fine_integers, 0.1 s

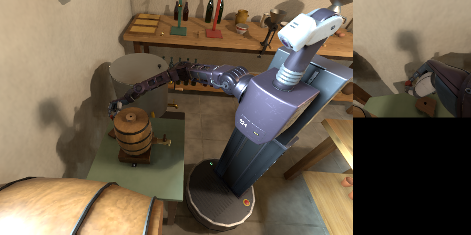R 502 -522 165, 68 54 -50, 60 -80 -5, 3, tips 13 28 104, 13 51 105, 6 37 56, -8 34 50, -18 33 45. Base. Camera 606 152 841, -42 -52 -74, -81 58 5
50167,-52204,16471,-23364,-7367,-13140,306,1272,2829,10427,1339,5128,10506,567,3663,5618,-833,3359,5036,-1769,3289,4549,0,0,0

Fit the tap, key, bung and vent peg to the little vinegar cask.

50129,-50165,23073,-22179,-9561,-12333,0,1384,4096,10025,1478,3967,10122,564,3660,5511,-838,3366,4923,-1747,3336,4436,-1,-1,-2
